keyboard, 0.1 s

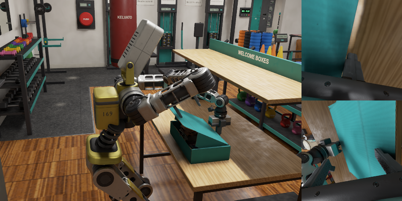R 210 522 1367, 52 85 11, -83 53 -18, 101. L 387 699 1422, 0 100 0, 98 0 22, 0. Base. Camera 750, 1 33 94, 100 -2 0

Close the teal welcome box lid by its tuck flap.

R> a4 f3 x1
